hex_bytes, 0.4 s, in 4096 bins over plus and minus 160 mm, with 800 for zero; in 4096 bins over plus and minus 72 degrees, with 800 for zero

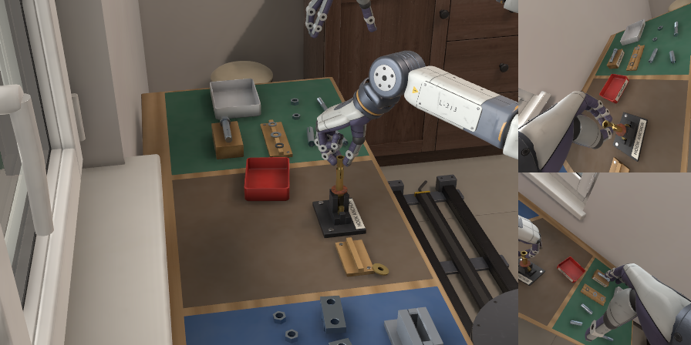R 149 574 1442, 0 100 0, -99 0 -14, 96, tips 15 -12 123, 21 106 124, 4 106 125, -13 107 122, -28 104 102. L 129 728 1201, 0 100 -1, 84 -1 -54, 7, tips 15 -36 124, 24 -58 125, 7 -58 125, -10 -40 62, -21 -40 56. Camera 867, -2 53 85, 100 3 0

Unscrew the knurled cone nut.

80280080080080080000080080080080080080080080080080080080080080080080A7F97FC7FC80C35FFFF8008008008008008008008008008018047D47F77F47DB
